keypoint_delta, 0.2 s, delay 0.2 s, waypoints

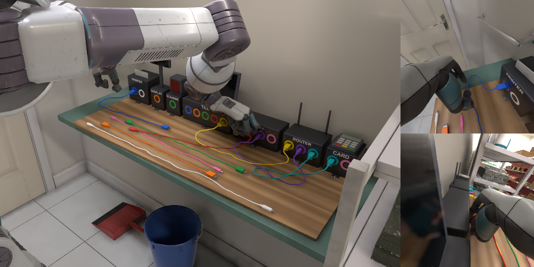R 170 677 1143, 39 92 3, 65 -25 -72, 0, tips 9 57 130, 27 72 135, 9 57 78. L -378 619 1415, 14 96 24, 84 2 -54, 13, tips 24 -35 133, 26 -82 135, 9 -54 93. Base. Camera 730, 0 51 86, 100 0 0

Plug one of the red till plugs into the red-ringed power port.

R499501500500499500500499500t518514492i504484491m500499501 L501501501503501498495500502t500501500i500500500m500500500 B500500500
